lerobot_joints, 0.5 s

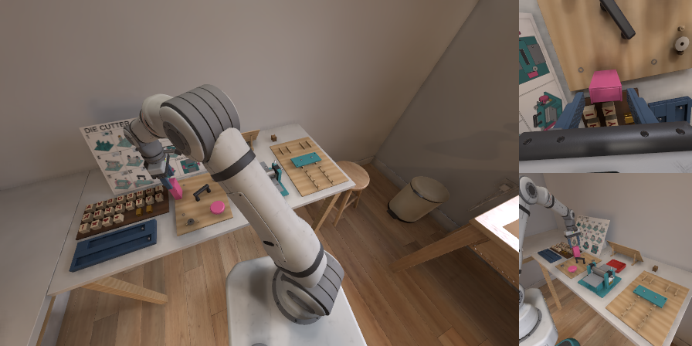R joints -42 36 86 0 59 -50, 502 404 117, 0 0 -100, -100 -5 0, 60. Torso joints 428. Base. Camera 1 135 657, 65 -13 -75, -19 -98 0
{"j1.pos": -42.5, "j2.pos": 35.6, "j3.pos": 85.8, "j4.pos": -0.2, "j5.pos": 58.8, "j6.pos": -50.3, "grip.pos": 55, "t1.pos": 428.1, "forward.pos": 0.0, "left.pos": 0.0, "turn_left.pos": 0.0}

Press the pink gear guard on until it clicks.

{"j1.pos": -42.6, "j2.pos": 37.4, "j3.pos": 87.3, "j4.pos": -0.2, "j5.pos": 55.5, "j6.pos": -50.4, "grip.pos": 55, "t1.pos": 428.1, "forward.pos": 0.0, "left.pos": 0.0, "turn_left.pos": 0.0}
